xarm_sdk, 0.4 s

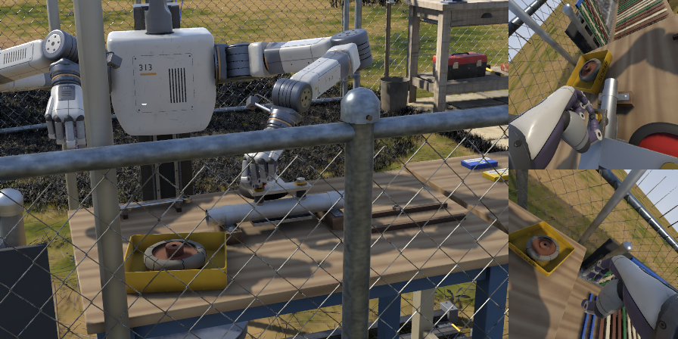R 609 -205 223, 0 0 -100, 100 0 0, 45, tips 15 17 124, 24 76 126, 6 77 125, -10 40 66, -21 39 59. L 590 177 102, 0 0 -100, -66 75 0, 5, tips 17 -32 106, 18 -60 108, 6 -45 63, -10 -42 56, -22 -41 51. Base. Camera 2090 -86 651, -94 16 -31, 17 98 -2
right.set_servo_cartesian([609.1, -204.5, 222.8, 180.0, 0.0, 89.8])
right.set_gripper_position(395)
right.move_thumb(14.7, 16.8, 124.1)
right.move_index(23.7, 76.2, 125.6)
right.move_middle(6.2, 76.7, 124.9)
right.move_ring(-9.8, 40.0, 65.9)
right.move_little(-21.3, 38.8, 59.3)
left.set_servo_cartesian([589.8, 176.7, 101.8, -179.9, 0.0, -138.7])
left.set_gripper_position(47)
left.move_thumb(17.4, -32.5, 106.4)
left.move_index(18.0, -60.3, 108.1)
left.move_middle(6.2, -45.2, 63.1)
left.move_ring(-9.7, -42.0, 56.3)
left.move_little(-22.0, -41.5, 50.7)
base.move(0.0, 0.0, 0.0)

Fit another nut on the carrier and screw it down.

right.set_servo_cartesian([608.9, -205.1, 223.1, 179.9, 0.0, 89.8])
right.set_gripper_position(394)
right.move_thumb(14.8, 16.9, 124.2)
right.move_middle(6.3, 76.6, 124.9)
right.move_ring(-9.8, 40.1, 65.2)
right.move_little(-21.0, 38.9, 58.5)
left.set_servo_cartesian([589.8, 175.0, 101.8, -180.1, -0.1, -183.2])
left.set_gripper_position(0)
left.move_thumb(17.6, -38.9, 103.7)
left.move_index(19.1, -53.3, 105.3)
left.move_middle(6.2, -44.5, 63.7)
left.move_ring(-10.7, -43.0, 55.3)
left.move_little(-21.5, -41.2, 50.8)
